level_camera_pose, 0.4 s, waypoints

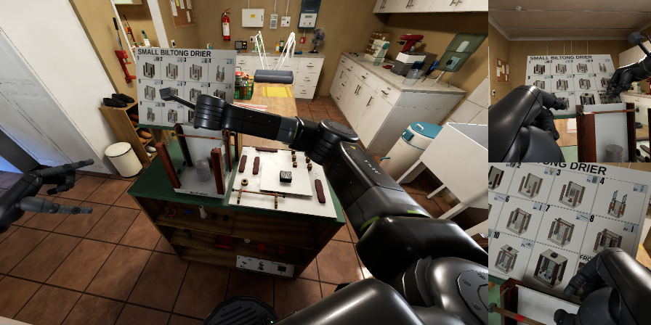R -162 283 522, -46 81 37, 16 -34 93, 8, tips 16 31 124, 15 64 126, 6 44 74, -10 40 66, -21 39 60. L -384 312 256, 70 50 51, 7 66 -75, 72, tips 15 12 123, 16 -106 124, 6 -44 74, -10 -40 66, -21 -39 60. Base. Head -20 42. Camera 575, 0 67 74, 100 0 0
R459571381454581537516466593008t500500500i500500500m500500500r500500500l500500500 L404578314570550551507566425072t500500500i500500500m500500500r500500500l500500500 B500500500 E500500

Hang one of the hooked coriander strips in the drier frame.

R482567380466591524476467591008l500500499 L404578314570550551507566425071 E501500
